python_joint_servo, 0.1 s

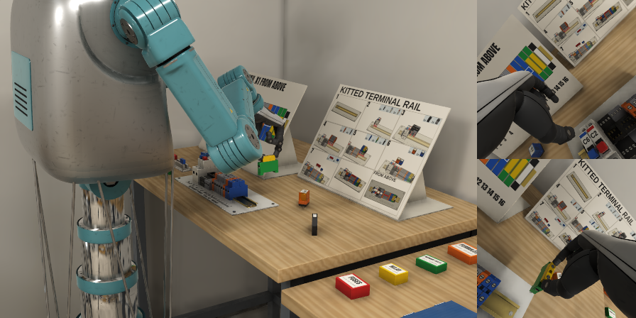R joints 30 15 -54 112 1 -93 55, 427 -52 954, 1 0 -100, 100 1 1, 19, tips 15 23 124, 15 70 125, 7 43 64. L joints 24 41 -46 123 15 -80 53, 419 185 947, 0 0 -100, -100 4 0, 35, tips 15 -12 124, 15 -81 125, 6 -44 74. Torso joints 419. Base. Camera -446 -1428 1402, 48 84 -27, 87 -50 0
right.servo_j([0.522, 0.270, -0.941, 1.957, 0.010, -1.627, 0.962])
right.gripper.move(0.019)
right.move_thumb(0.015, 0.023, 0.124)
right.move_index(0.015, 0.070, 0.125)
right.move_middle(0.007, 0.043, 0.064)
left.servo_j([0.421, 0.714, -0.800, 2.139, 0.260, -1.400, 0.922])
left.gripper.move(0.035)
left.move_thumb(0.015, -0.012, 0.124)
left.move_index(0.015, -0.081, 0.125)
left.move_middle(0.006, -0.044, 0.074)
torso.move(0.419)
base.move(0.000, 0.000, 0.000)

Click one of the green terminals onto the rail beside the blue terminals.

right.servo_j([0.460, 0.209, -1.027, 2.002, -0.097, -1.695, 1.018])
right.gripper.move(0.004)
right.move_thumb(0.017, 0.046, 0.118)
right.move_index(0.018, 0.049, 0.119)
right.move_middle(0.007, 0.044, 0.063)
left.servo_j([0.422, 0.712, -0.801, 2.138, 0.259, -1.401, 0.922])
